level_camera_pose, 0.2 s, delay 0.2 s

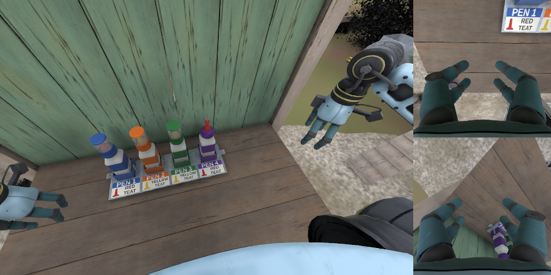R 329 372 306, -1 100 0, -49 0 -87, 67, tips 19 -42 131, 19 42 131, -19 42 131, -19 -42 131. L -413 443 91, 0 100 1, 97 0 24, 44, tips 19 30 131, 19 -30 131, -19 -30 131, -19 30 131. Base. Camera 612, 0 79 61, 100 0 0
R582593327499600500451500413067t500500500i500500500m500500500r500500500 L397611273500600501597500524044t500500500i500500500m500500500r500500500 B500500500

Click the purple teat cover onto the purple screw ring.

R582593327499600500451500413068t500499500 L383618244500600500597500524044
